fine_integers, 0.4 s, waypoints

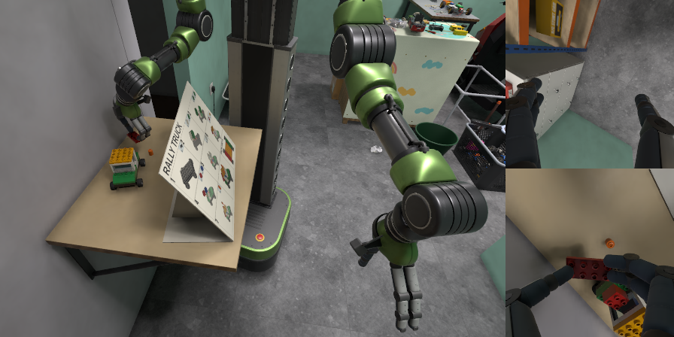R 323 -308 74, 0 0 -100, 25 97 0, 39, tips 0 -29 129, 12 25 130, -12 29 131. L 618 500 140, 31 16 -94, -83 -43 -34, 126, tips 0 75 145, 12 -74 147, -12 -74 147. Base. Camera 921 316 662, -69 -22 -69, -34 94 4
32271,-30773,7433,-4024,-31151,-36,3901,0,-2887,12928,1152,2525,13020,-1152,2921,13074,61792,49991,13982,-24184,14697,-2617,12610,0,7517,14543,1152,-7407,14654,-1152,-7406,14654,0,0,0

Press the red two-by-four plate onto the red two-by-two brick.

38090,-29228,11933,8643,-30178,-58,2395,0,-2537,12828,1152,2425,13020,-1152,2423,12975,61754,50003,13976,-24196,14710,-2587,12610,0,7520,14542,1151,-7410,14652,-1152,-7410,14652,-74,-83,2
